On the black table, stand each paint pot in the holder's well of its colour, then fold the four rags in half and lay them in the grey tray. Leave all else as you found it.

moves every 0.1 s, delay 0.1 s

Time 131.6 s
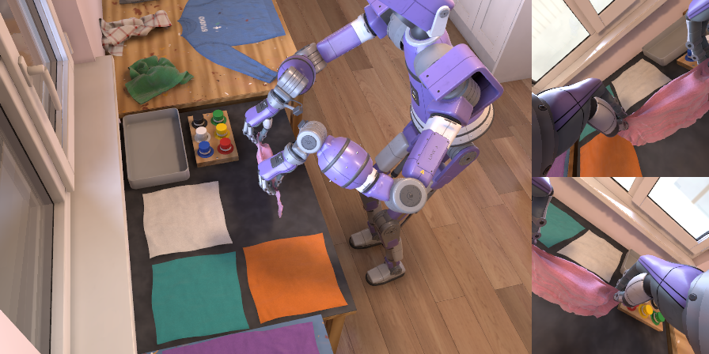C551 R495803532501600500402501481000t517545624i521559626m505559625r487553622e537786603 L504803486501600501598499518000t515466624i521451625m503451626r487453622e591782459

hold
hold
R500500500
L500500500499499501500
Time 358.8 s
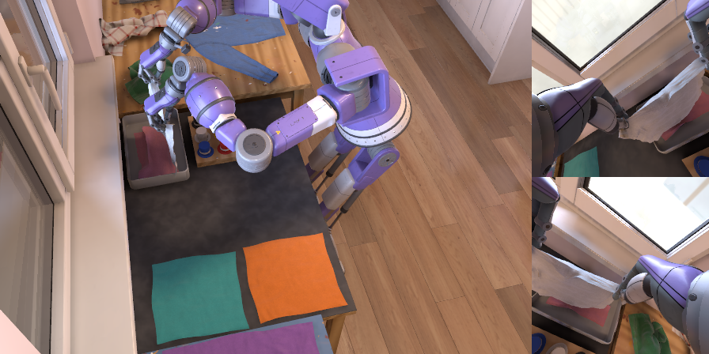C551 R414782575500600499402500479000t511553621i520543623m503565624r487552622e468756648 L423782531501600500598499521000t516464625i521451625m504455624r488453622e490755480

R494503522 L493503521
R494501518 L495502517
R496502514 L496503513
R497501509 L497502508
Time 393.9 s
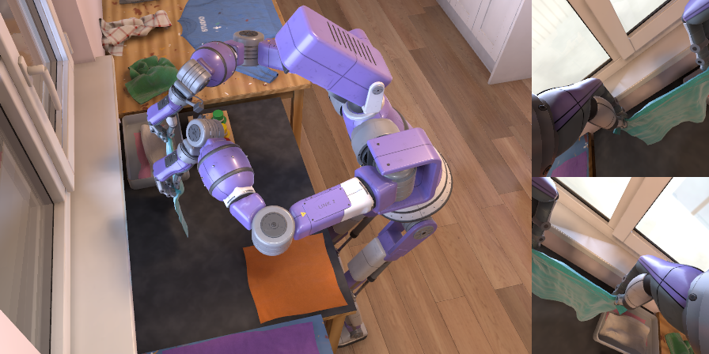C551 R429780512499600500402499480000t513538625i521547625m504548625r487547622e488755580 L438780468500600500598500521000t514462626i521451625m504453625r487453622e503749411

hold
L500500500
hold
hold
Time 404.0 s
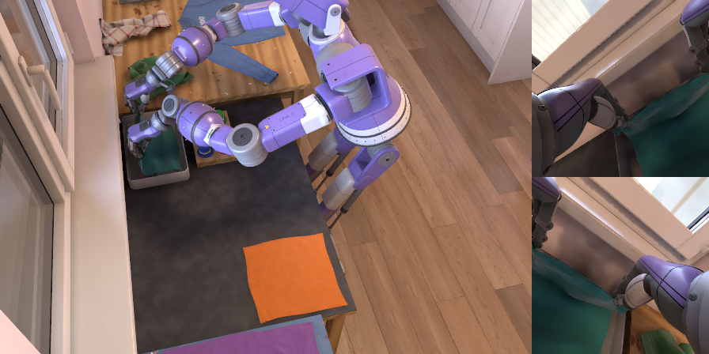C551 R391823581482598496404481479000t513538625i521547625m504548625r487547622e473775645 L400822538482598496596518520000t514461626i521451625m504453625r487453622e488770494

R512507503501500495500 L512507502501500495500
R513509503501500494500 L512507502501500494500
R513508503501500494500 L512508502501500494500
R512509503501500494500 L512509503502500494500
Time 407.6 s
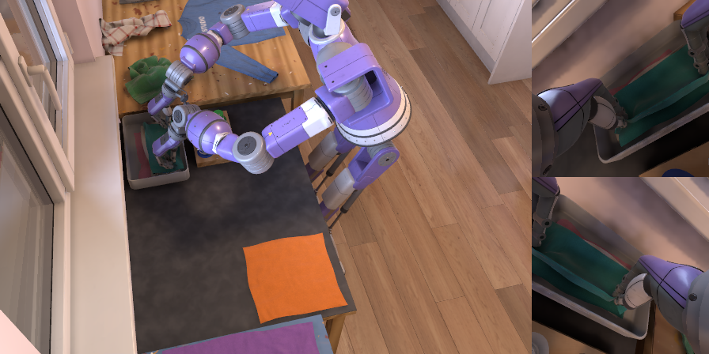C551 R410843586512599502403512479000t513539624i521547625m504548626r487547622e476779647 L420841542512599503597488521000t514461625i521451625m504452625r487453622e492777493

R502499500t503495499i500514501m500512499r499518500 L501500500t502504498i500487500m499483501r499484501
R502499501501500499500t502485500i500519501m500516500r500519500 L502499500t501515499i499481500m499480501r500481501
R501499501t502481501i499519500m500518500 L502499500500500499500t502518500i499481500m500483500r501488499
R501500500500500499500t500487501i499511499m500511500 L502500500t500513501i500489500m500493499r501493499
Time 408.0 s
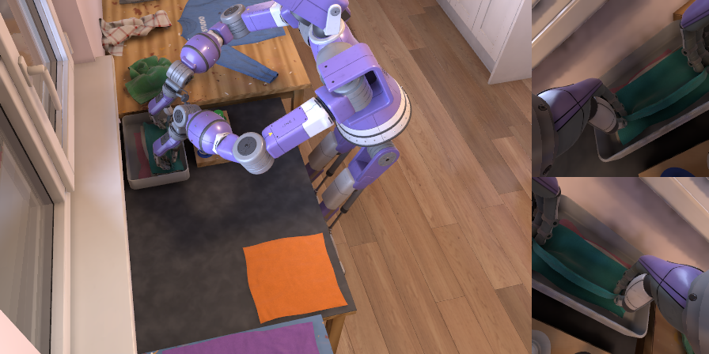C551 R411842586512599503403513479016t515532624i521563626m504562625r487566622e476778647 L421841542512599503597488521018t515468624i521436625m504434626r487435623e492777493

R502500500t500496501i500503500m500504501r500502500 L501500501t500504500i500497500
R502499501 L502499501i500501500m500501500
R502499501m500499500
Rt500501500 L502499500500500499500
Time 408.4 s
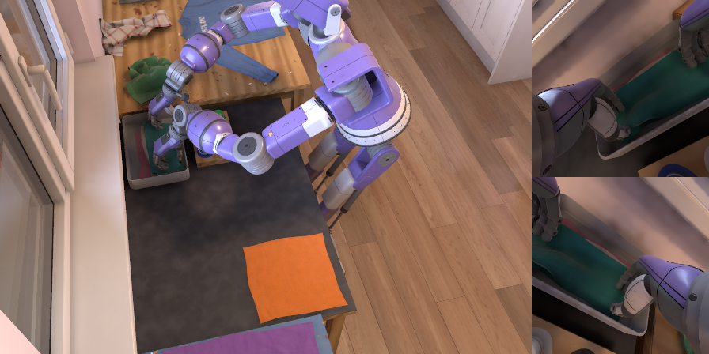C551 R412842586513599503403513479031t515524625i521570625m504569626r487569622e476778648 L421841543513599503597487521031t515476624i521430625m504431625r488431622e492777493

R502500500500500499500
hold
R501498500 L501499500
R500497500 L501497500
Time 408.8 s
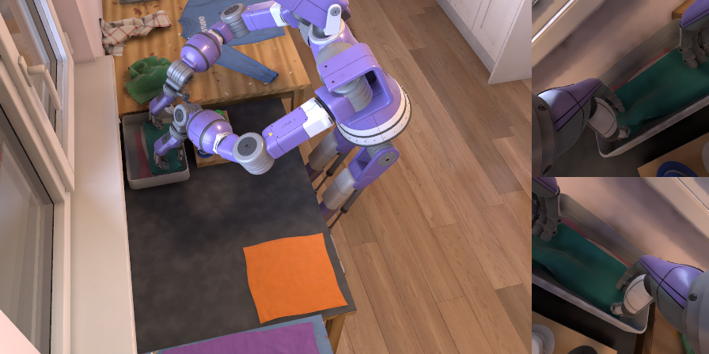C551 R412842586514599503403514479030t515524625i521569626m504569625r487569622e477778648 L422840543514599503597486521030t515476624i521431625m504431625r488431622e492777493

R500494500500500501500 L500494500500500501500
R501491500 L500492500
R500487500500500501500 L500489500500500501500
R500486500500500502500 L500486500500500502500
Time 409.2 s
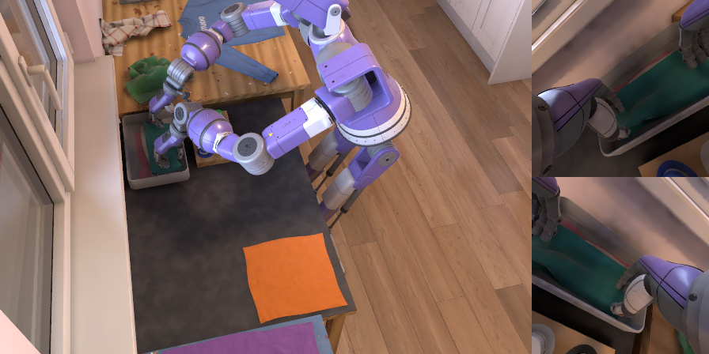C551 R413840586513599503403513479030t515524625i521569626m504569625r487569622e477778649 L422838543513599503597487521030t515476624i521431625m504431625r488431622e492776492

R499484500499500503500 L499484500499500503500e498491495
R498483500499500504500 L498484500499500504500
R497483499499500504500 L497484500499500504500
R498484499499500504500 L497486499499500504500
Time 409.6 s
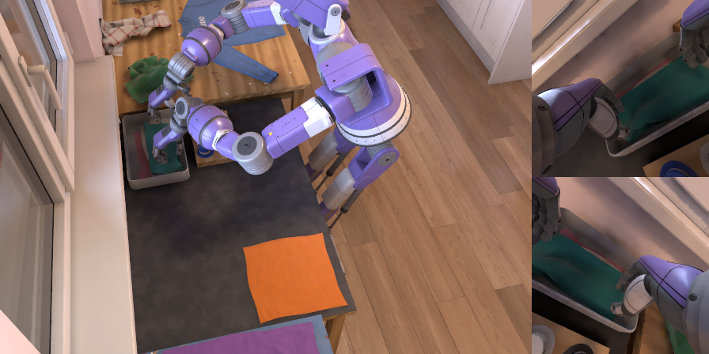C551 R412833586509600502403509479030t515524625i521569626m504569625r487569622e477776651 L421832543509600502597491521030t515476624i521431625m504431625r488431622e491773490

R498484500499500504500 L497486499499500504500
R498485500499500504500 L498487499499500504500
R497487499500500503500e499493503 L498489500499500503500
R498490499500500503500 L498491500499500503500
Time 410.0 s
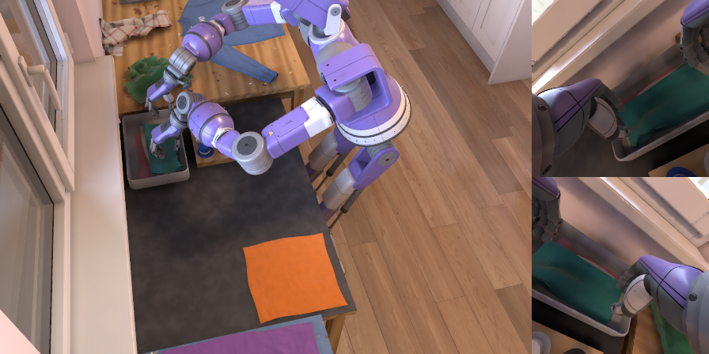C551 R411827586503600501402503479030t515524625i521569626m504569625r487569622e477774653 L420826542503600501598497521030t515476624i521431625m504431625r488431622e491772488

R498493499 L498494500
R500497500499500501500 L499497499500500501500
L500498500
R500499500
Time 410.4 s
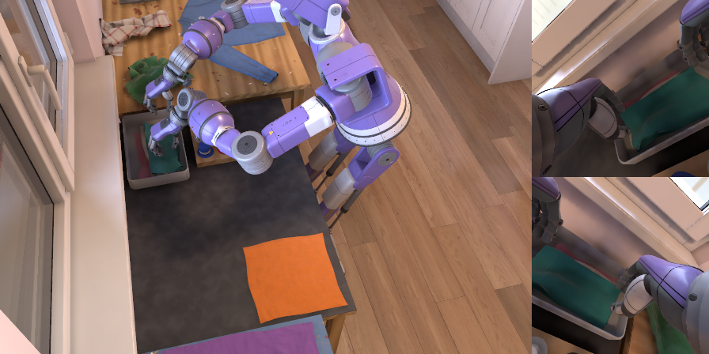C551 R410824585500600500402500479030t515524625i521569626m504569625r487569622e477772653 L419824542500600500598500521030t515476624i521431625m504431625r488431622e491771488

hold
hold
hold
B499502500
B496505500
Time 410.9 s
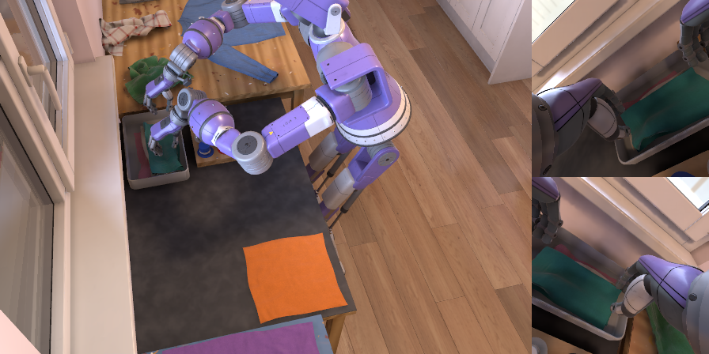C551 R410823585500600500402500479030t515524625i521569626m504569625r487569622e477772653 L419823542500600500598500521030t515476624i521431625m504431625r488431622e491771488

B493510500
B489515500
B487519500
B484523500
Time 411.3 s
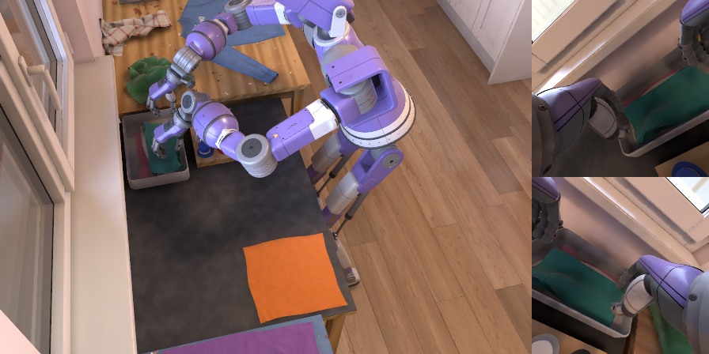C551 R414823582500600500402500479030t515524625i521569626m504569625r487569622e480772651 L423823539500600500598500521030t515476624i521431625m504431625r488431622e495771485

B482527500
B479530499
B477532499
B475535500
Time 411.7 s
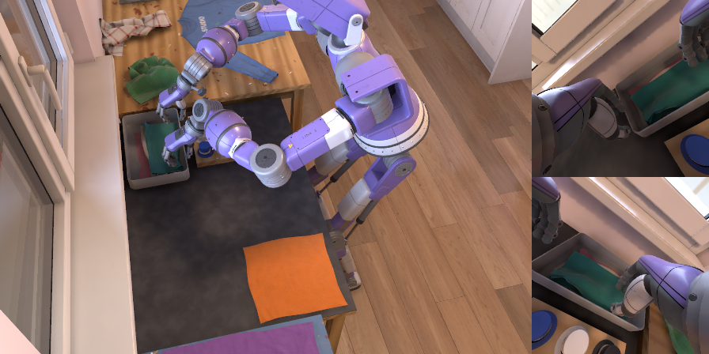C551 R424823573500600500402500479030t515524625i521569626m504569625r487569622e489772642 L433823530500600500598500521030t515476624i521431625m504431625r488431622e504771476

B475537500
B474539500
B473540499
B472540500
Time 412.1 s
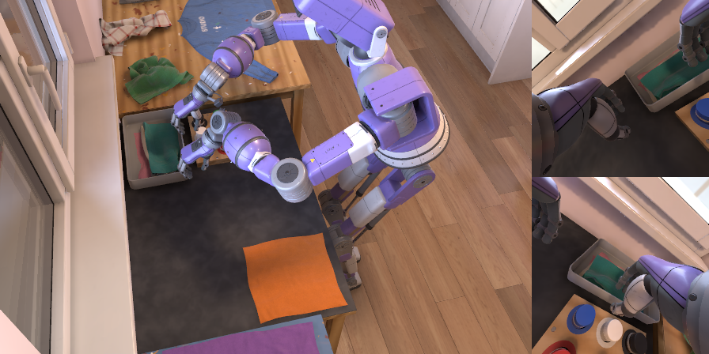C551 R438823560500600500402500479030t515524625i521569626m504569625r487569622e503772630 L447823517500600500598500521030t515476624i521431625m504431625r488431622e517771464

B472540500
B472540500
B473539499
B474538499
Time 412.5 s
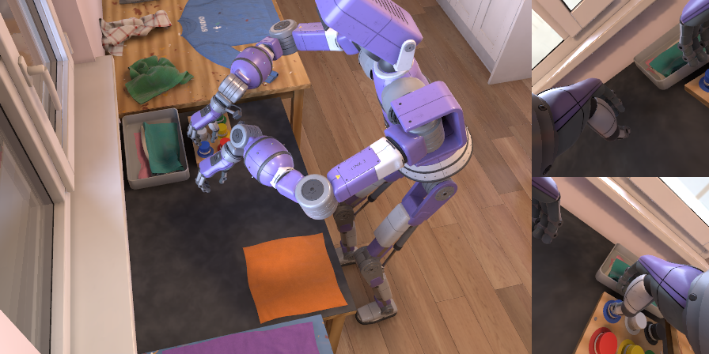C551 R454823545500600500402500479030t515524625i521569626m504569625r487569622e521772613 L464823502500600500598500521030t515476624i521431625m504431625r488431622e535771447

B475537500
B477534500
B478530500
B480528499
